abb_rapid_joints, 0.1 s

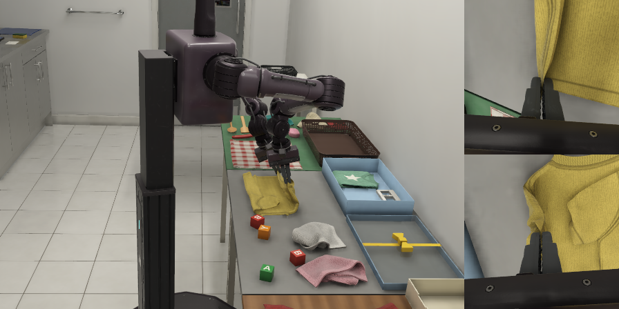R joints 84 16 -116 111 -71 -28 110, 369 -52 901, 23 -6 -97, -94 25 -24, 2. L joints 75 50 -124 111 -23 -39 26, 431 173 837, 42 -11 -90, -87 23 -44, 2. Torso joints 830. Base. Camera -427 -1701 1705, 31 88 -37, 95 -31 4
T_ROB_R: MoveAbsJ [84.2,16.5,-115.5,111.5,-71.2,-28.0,109.9], vmax, fine, tool0;
T_ROB_R: g_MoveTo 1.9;
T_ROB_L: MoveAbsJ [75.3,50.3,-124.3,110.9,-23.2,-38.6,26.2], vmax, fine, tool0;
T_ROB_L: g_MoveTo 2.5;
Set_torso [830.2];
Set_base [0.0,0.0,0.0];

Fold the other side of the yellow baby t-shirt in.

T_ROB_R: MoveAbsJ [82.8,14.0,-116.7,112.3,-72.4,-31.4,114.0], vmax, fine, tool0;
T_ROB_R: g_MoveTo 0.0;
T_ROB_L: MoveAbsJ [72.6,52.6,-124.3,112.1,-16.5,-41.0,20.2], vmax, fine, tool0;
T_ROB_L: g_MoveTo 0.5;
